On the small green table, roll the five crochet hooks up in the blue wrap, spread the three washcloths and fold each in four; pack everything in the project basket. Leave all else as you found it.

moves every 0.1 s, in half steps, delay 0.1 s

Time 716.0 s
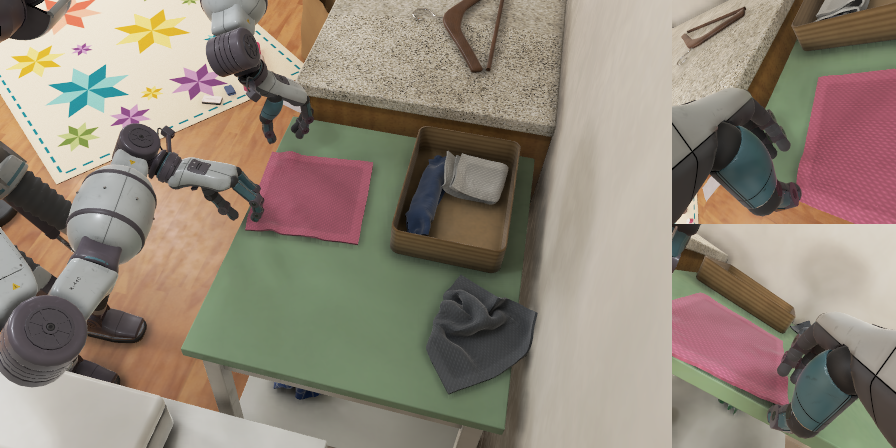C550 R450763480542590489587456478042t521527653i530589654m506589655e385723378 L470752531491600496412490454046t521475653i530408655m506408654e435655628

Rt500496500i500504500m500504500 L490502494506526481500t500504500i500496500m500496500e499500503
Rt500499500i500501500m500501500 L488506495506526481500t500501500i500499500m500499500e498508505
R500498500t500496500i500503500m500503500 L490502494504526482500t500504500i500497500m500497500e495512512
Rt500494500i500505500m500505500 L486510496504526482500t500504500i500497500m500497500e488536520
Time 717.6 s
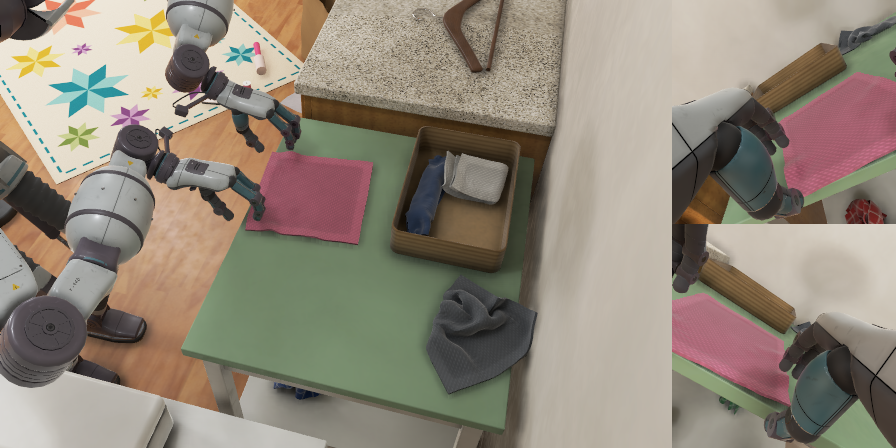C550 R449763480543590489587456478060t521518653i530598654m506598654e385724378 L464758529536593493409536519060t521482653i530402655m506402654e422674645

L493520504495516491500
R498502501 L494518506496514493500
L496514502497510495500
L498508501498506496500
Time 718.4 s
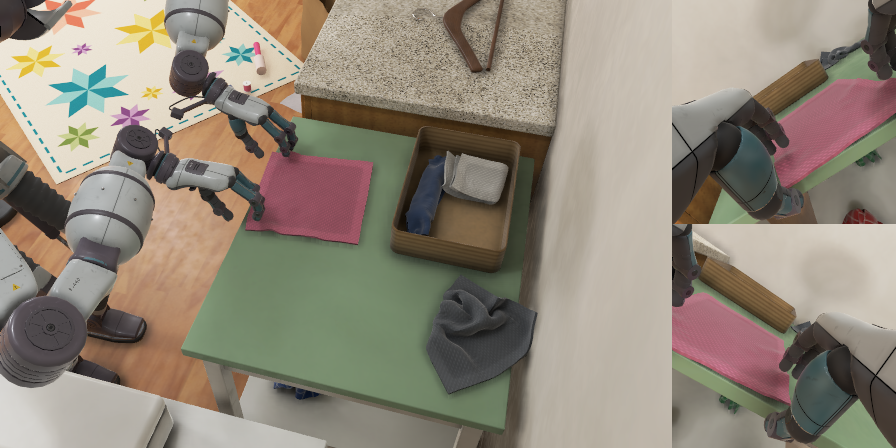C550 R449763480543590489587456478060t521518653i530598654m506598654e385724378 L462763530541590485416544531060t521482653i530402655m506402654e414679652

R500502500 L498500501
R500504500 L498502501
R500508500 L496508500
R500512500 L492512502
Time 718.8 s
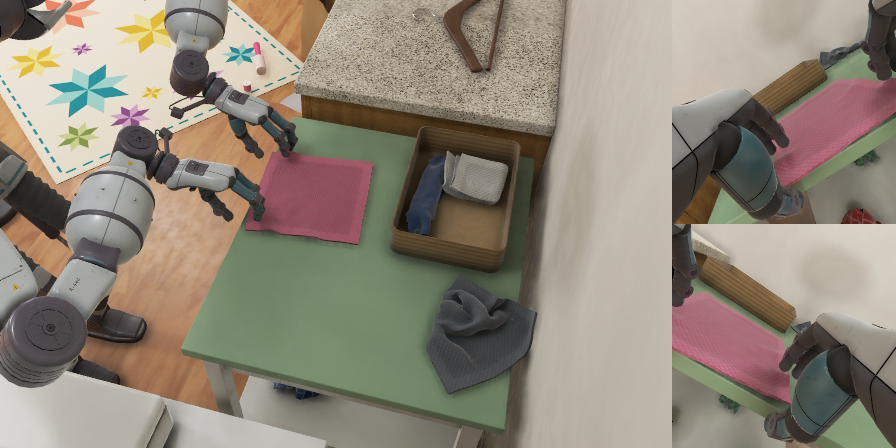C550 R449764480543590489587456478060t521518653i530598654m506598654e385724378 L462763530541590485416544531060t521482653i530402655m506402654e414679652

R500514500 L490516503
R500516500 L490516503
R500516500e498502501 L492514502e493520504
R499514498503502501500 L492512502e488522507
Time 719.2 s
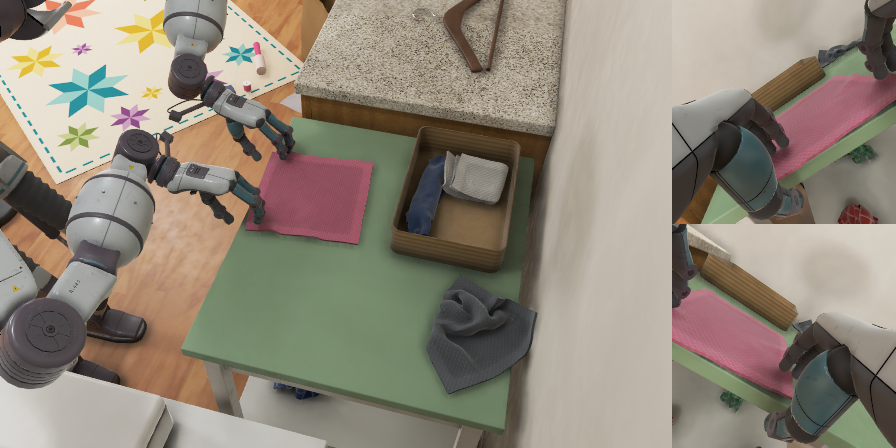C550 R449767480543590489587456478060t521518653i530598654m506598654e384725378 L460766530541590485416544531060t521482653i530402655m506402654e413681652

R500508500 L495510503
R500506500500500500500 L498506501
R500502500
hold
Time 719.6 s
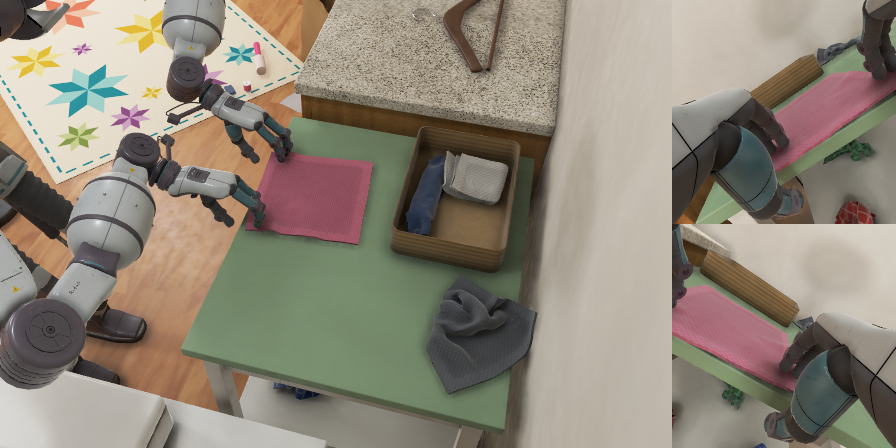C550 R449769480542590489587456477060t521518653i530598654m506598654e384726379 L459768530541590485416544531060t521482653i530402655m506402654e412684653

hold
L500500500502500499500
R498502501 L500502500
L500504500
L500504500
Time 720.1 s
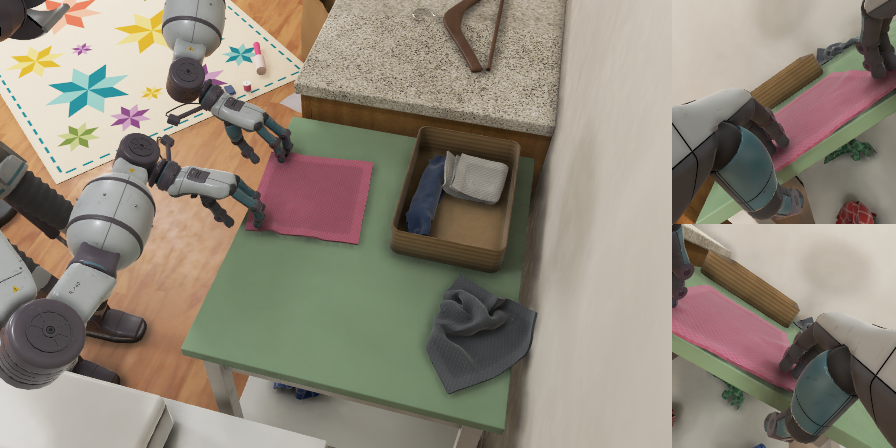C550 R448769480543590489587456477060t521518653i530598654m506598654e383726379 L459768530541590485416544531060t521482653i530402655m506402654e412684653

R500502500
L500502500
R497504499 L498504501
R494504501 L496504502
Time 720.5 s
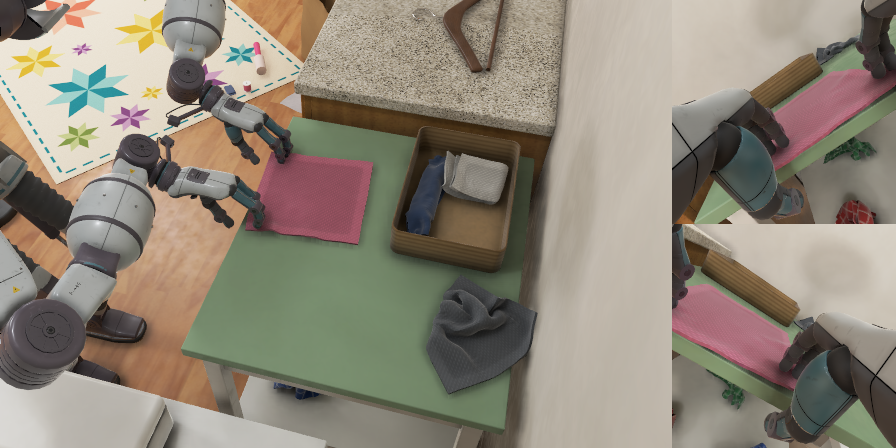C550 R448769480543590489587456477060t521518653i530598654m506598654e383726379 L459769530541590485416544531060t521482653i530402655m506402654e412685653

R489502501 L494504501
R484502504 L492504502
R482504505 L490504503
R480504506 L488502504
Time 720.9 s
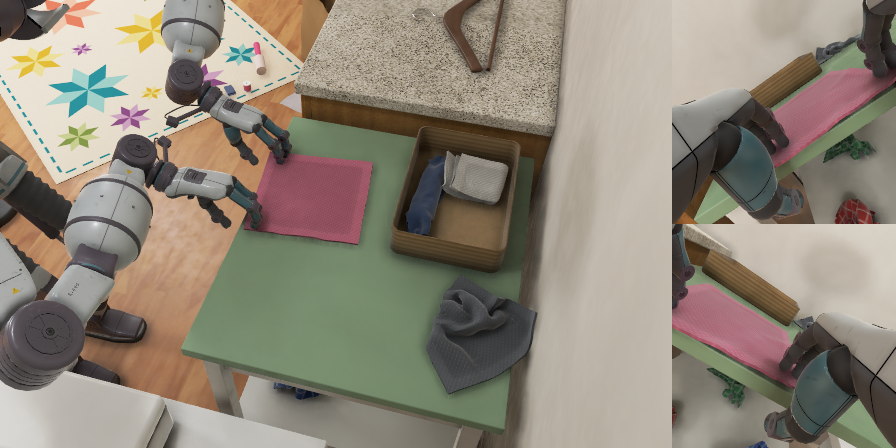C550 R446770480543590489587456477060t521518653i530598654m506598654e383727379 L458770531541590485416544531060t521482653i530402655m506401655e412685653

R478502505 L486502503500500500500
R478502505 L486504503
R482502505m500499500 L489502501m500502500
R487502505 L492502502
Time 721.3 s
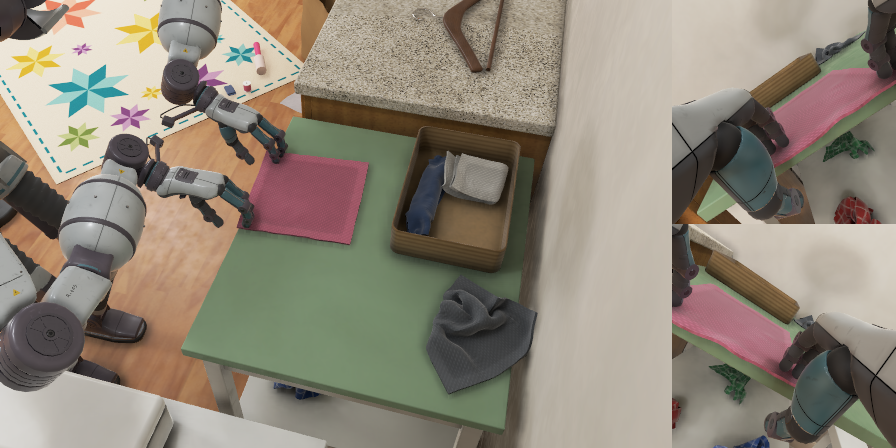C550 R442770481543590489587456478060t521518653i530598654m506599654e381729379 L455770531542590485416544531061t521482653i530401655m506400655e411686654

R492502502
Li499501500
R500502500 Lm500503500
R500502500
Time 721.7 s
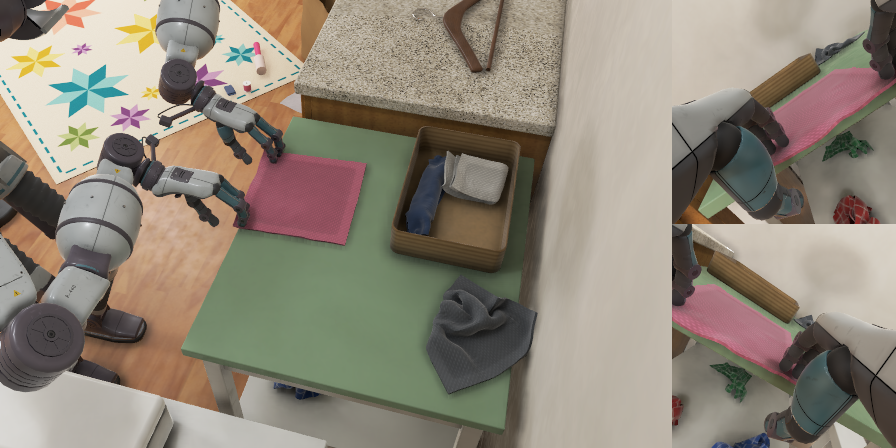C550 R440771482543590489587456478061t521518653i530599654m506599655e381730380 L454770531542590485416544531061t521482653i529401655m506401655e410686654

Rm500498500 Li500501500
Ri500499500 Lm500503499
hold
R500502500 L500504500m500503499
R498502501 Lm500503500
R496502500m500497499
R494502501 Li501502500
R492502502
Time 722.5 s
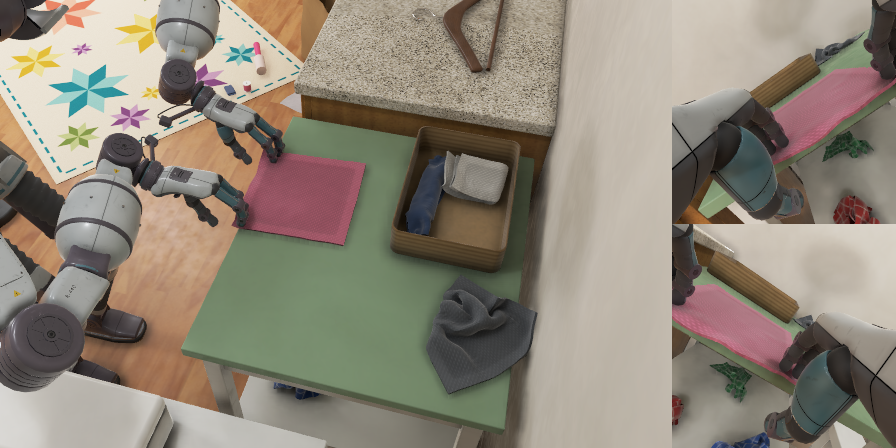C550 R439771482543590489587456478061t521518653i530599654m506599655e381731380 L454770531542590485416545531060t521482653i529401655m506402654e410686654

R493502504m500498500
R495502503
hold
Ri500498500
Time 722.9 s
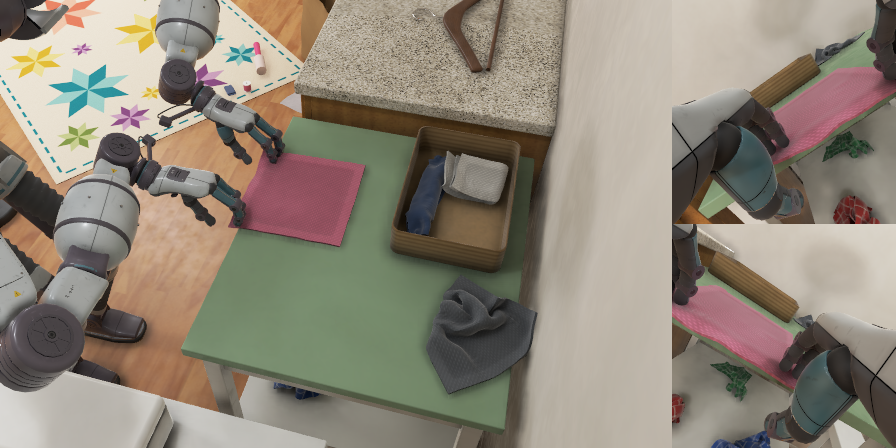C550 R438771483543590489587456478060t521518653i530598654m506598654e380732380 L454770531542589485416545531060t521482653i530402655m506402654e410686654

hold
Ri500499501m500499501
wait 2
R502498499499500498500i500499500 L501498502497498499500m501503500
R504494498499500494500t500502500i500498499m500499500 L503496501495496496500t500498501i499502500
R519496497497500490500 L509498495495498491500t500497500m500501500
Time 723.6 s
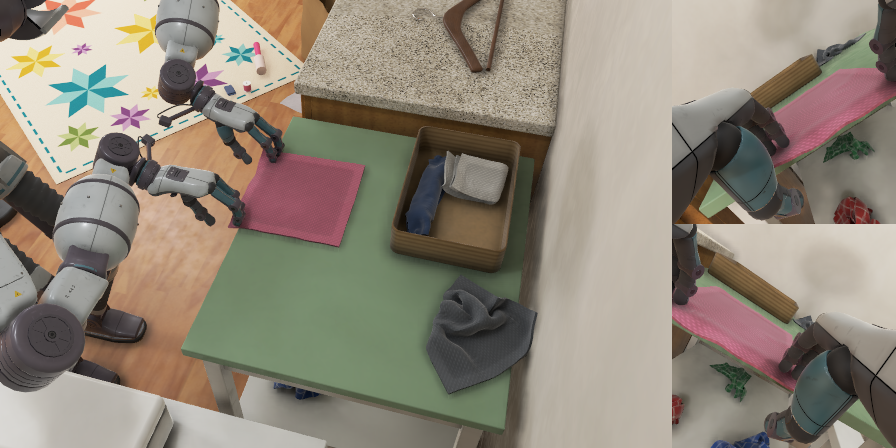C550 R438770483544589489586455478059t521518653i530597655m506597655e381732380 L454769532543589484416546530059t521482653i530403655m506403654e410687654

R533502494497500486500i500498499m500498499 L513502491494500485500t500492500i500504500m499501500
R536504495496500484500i500499500m500499500e507494501 L520504491494500485500t500498500i500502500m499502500
R530502493497500486500t500505500i500497500m500498500e507492501 L526502493495500487500t500498500i500502500m500502500
R528498494497500490500t500501500i500499500e506492499 L528498494t500492499i500506499m500504499
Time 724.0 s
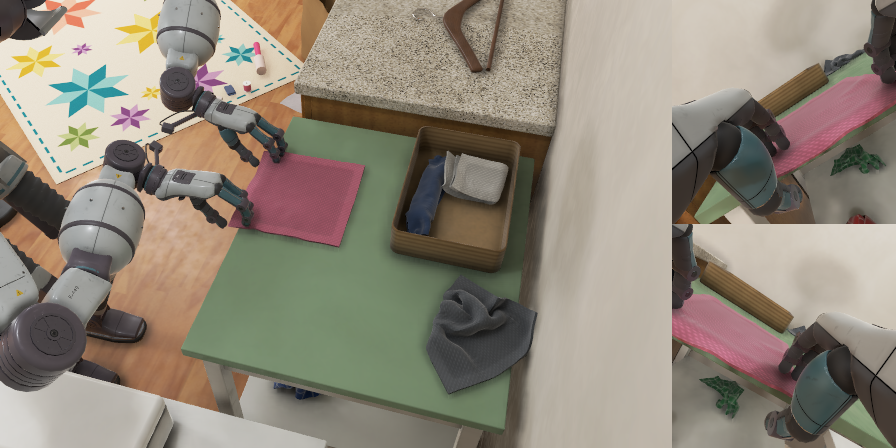C550 R444770481553584486581446479055t521520653i530595654m506595655e381731380 L458769530551584481421554528051t521477653i530406655m506405654e411690653

R524498494t500503500i500497500m500496500e503492496 L525496496t500498500i500504500m500502500
R516492496502500504500t500504500i500496500m500495500e504490495 L518492495501500502500t500497500i500504500m500504500
R508488498502500508500i500496500m500495500 L510488497503500505500t500496500i500503500m500502500
R504488500503500510500t500504500i500496500m500495500 L504488500503500510500t501487498i500508499m500504499
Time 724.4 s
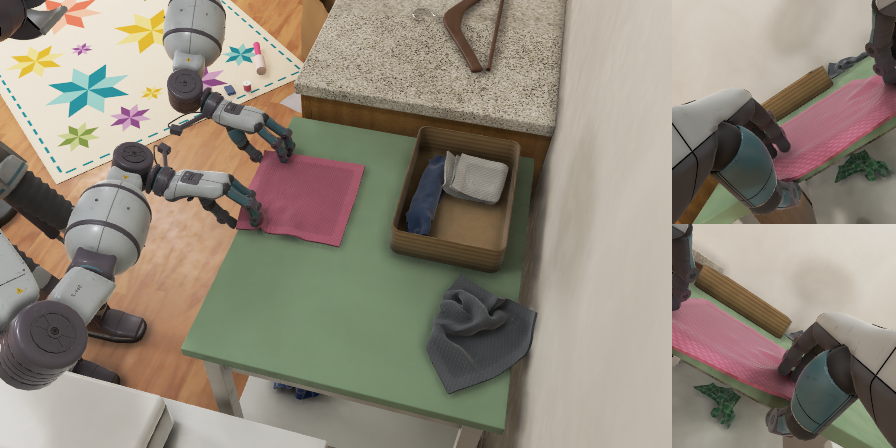C550 R448769480554583486580444479048t522523653i530591654m506591655e382729380 L463769529553583481422556527044t521474653i530410655m506408654e413690652

R503486501504500512500t500504500i500496500m500495500 L503488501505500513500t501482496i500512498m500506499
R502490499503500514500t500504500i500496500m500495500 L502490499505500513500t501484497i500511498m500507499
R502492499502500512500t500504500i500496500m500496500 L502492499504500512500t499508502i500498501m500500501
R502496499t500504500i500496500 L502494499i500495502m500501502e505486497
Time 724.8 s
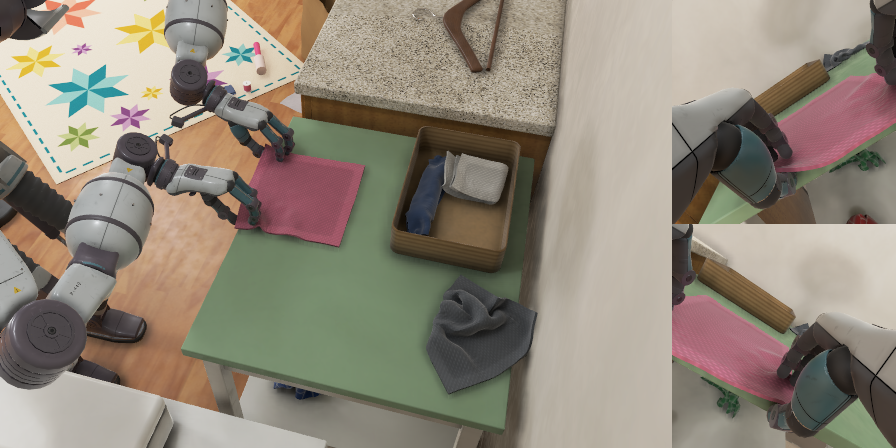C550 R449767480546588488585453478036t522529653i530586654m506584655e383727379 L463766529544588484417547529018t522458651i530423653m506416653e413686652

Rt500501500i500501500 Lt499505502i500497501m500499501
Rt500507499i500496499m500497499 L500500500t500495499i500503499m500502499
Rt501514497i500491498m500494498 Lt500499500i500499500m500502500
Rt501516496i500489498m500494498 L500500500
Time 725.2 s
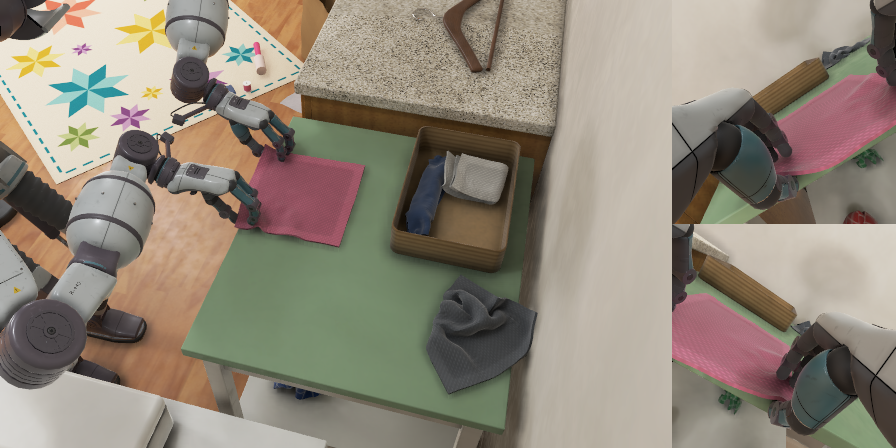C550 R449766480544589488586454478027t522534653i530582654m506581654e383727379 L463766529543589484416546529026t522464653i530420654m506416654e413684652

R500500500m500495499 Li500498501
Rt499490503i500507502m500505502
hold
hold
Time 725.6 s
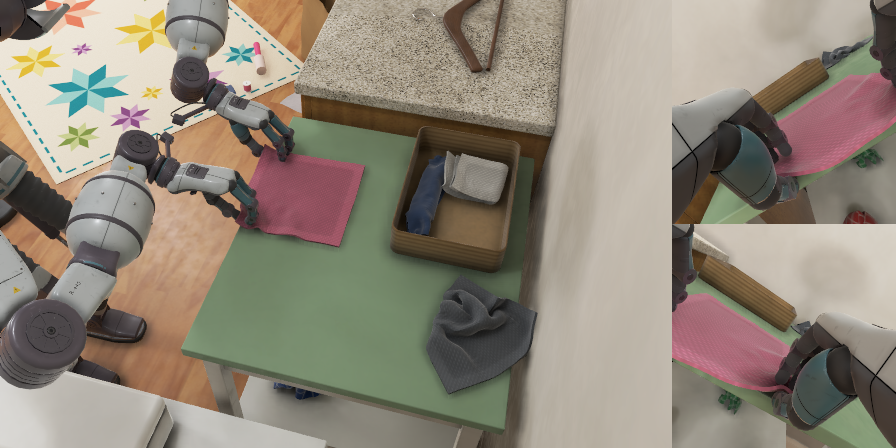C550 R449766480544589488586454478018t522540652i530578654m506579654e383727379 L463766529543589484416546529029t521467653i530417655m506417655e413684652

Rm500502500
Rt500499500
Rt500501500i500499500m500499500 Li500501500m500501500
R500500500502500504500i500499500m500499500 L498498501502500504500t500498500
R497498499504500512500t500502500 L496498502504500512500t501494499i500504499m500502499
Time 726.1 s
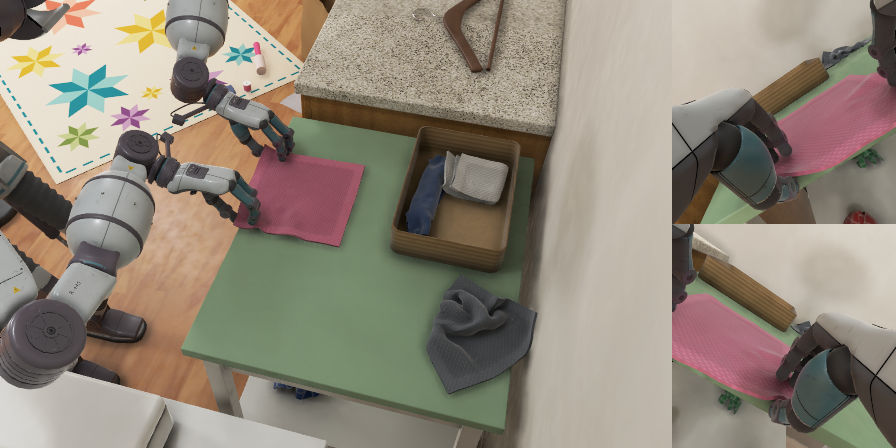C550 R449766480544589488586454478028t522534654i530582655m506582655e383727379 L463766529543589485416546529029t521467653i530418655m506417655e413684652

R496498497505500518500t500502500i500499500 L496498502507500517500t500498500i500502500m500502500
R497498499506500520500t500507498i500496499m500498499 L497496499508500519500i500501500m500501500
R500498500506498520500t501513497i500492498m500495499 L497496499508500519500t500495499i500503499m500502499
R500498500503498519500t500501500i500499500m500499500e507484496 L500496500508500519500t501487496i500509497m500505498
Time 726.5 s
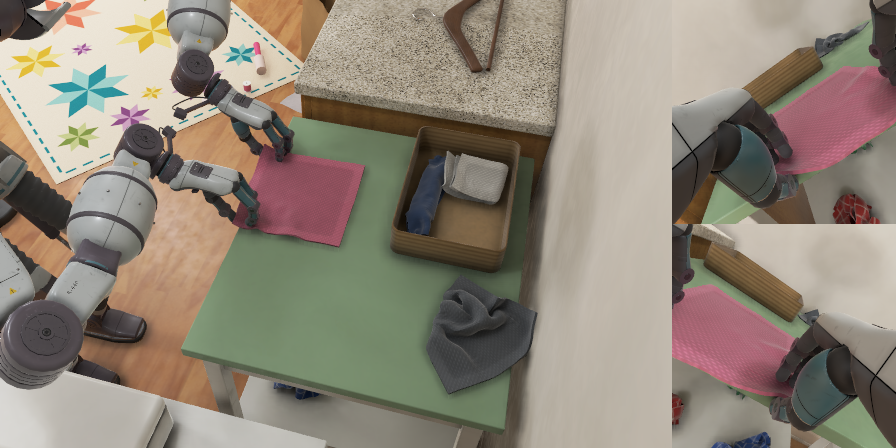C550 R448766480534594491590465476024t522537653i530580654m506581654e383726378 L462766529534593488412536531024t522464653i530420655m506419655e414682652

R502498499503500514500t499500501i500498501m500497501 L502496499505500513500t502482495i500511497m500506498
R504498498i500501500m500500501 L504496498t501487496
R505500497t501509498i500494499m500496499 L504500498i500504499m500503499
R506498499t502517495i500489497m500494498 L505498497t500494499i500505499m500503500
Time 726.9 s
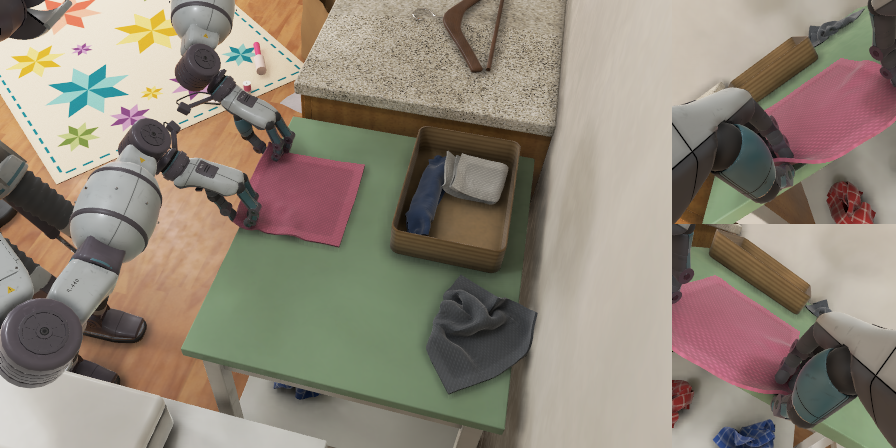C550 R448766480525597494594474476016t521541653i530576654m506578655e384724378 L462765529525596491409526532002t523450649i530429652m506425652e415679651

R506498499t502516495i500490497m500494498 L504498498501500502500
R506498499t501511496i500493497m500495498 Lt501494499i500506499m500502500
Ri500493498 L501500502500500500500t501493498i500507498m500503500
Li499508498
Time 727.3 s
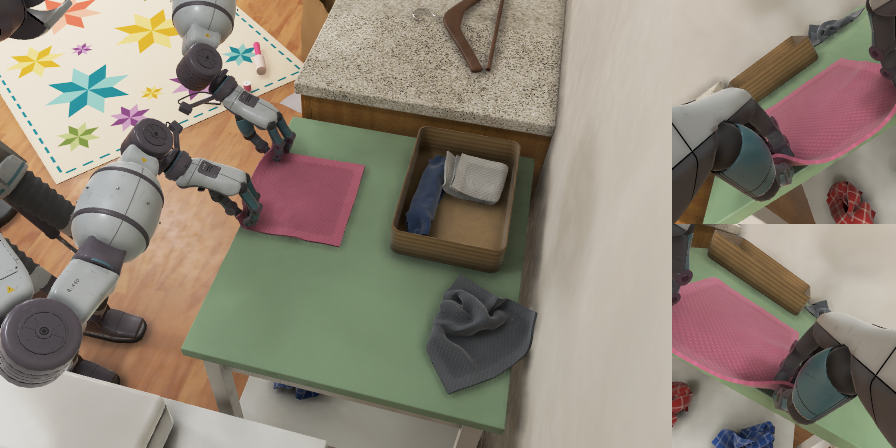C550 R449766480525597494594474476001t523550651i530572653m506572653e384724378 L462765529524597492409526532000t522449650i530429653m506428652e416678650

L500500500t501492498m500503500
Rt500510497i499492498m500497500 Li499509497
Lt502491497i500509497m500503499
Rt501511496i500491497 Lt502490497i500510497
Rt501512496i500490497m500497499
hold
Rm500497499 Lt502489496i500511496m501503499
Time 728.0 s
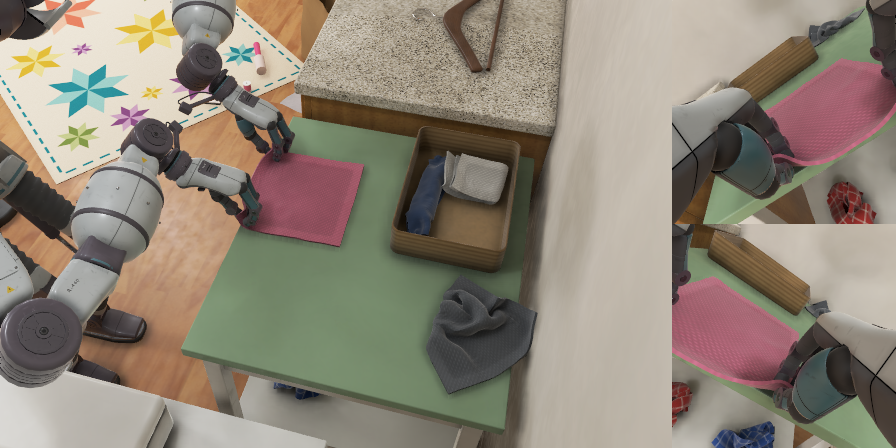C550 R449766480525597494594474476001t523550651i530571654m506571653e384724378 L462765529525597492409526532000t522448651i530430654m506431652e416678651

Rt501513496m500496499
hold
Ri500490496
Rt501514495i500489496m501496499
hold
R502500499
R502496499m500496498 L502498499
R502492499501500502500 L503492501
R504486500 L504484500501498502500
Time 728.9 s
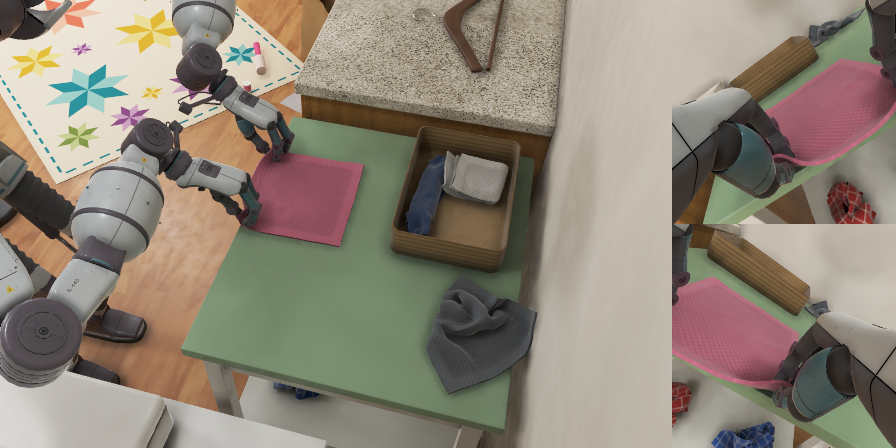C550 R449766480525597494594474476000t523550652i530571654m506570654e384723378 L463765529524597492409526532000t522449651i530430654m506431653e416678651

R509476500500500504500 L506476499502496504500e507482496
R514468497500500504500e516478500 L512470496501496506500e509476495
R518464495501500506500e517474498 L517468498501496506500e507474496
R520466496501500506500e515476499 L519466497503498505500
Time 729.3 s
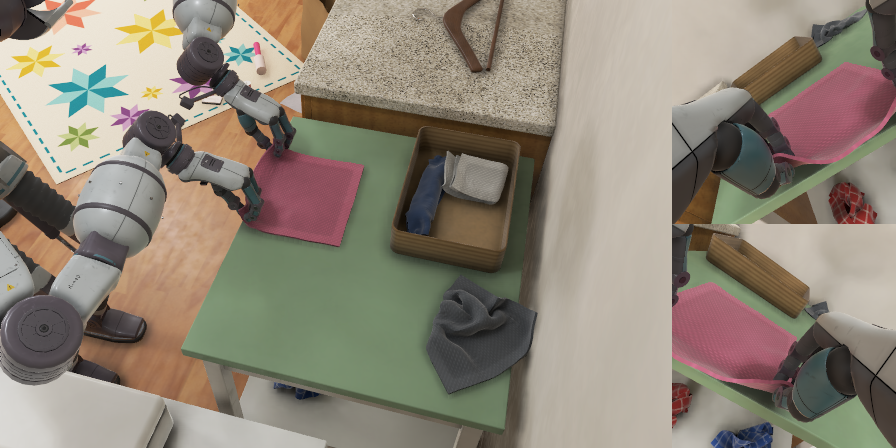C550 R451761480523597494594477476000t523550652i530571654m506569653e386721377 L464760529522597492408524530000t522449651i530430654m506431653e417675650

R522466495501500506500e513478500 L520468496503498505500
R526468493501500506500e513478500 L526468493501498506500
R530470493502500508500e513478500 L530470493502500508500
R535474493502500508500e512480501 L534472491504500507500
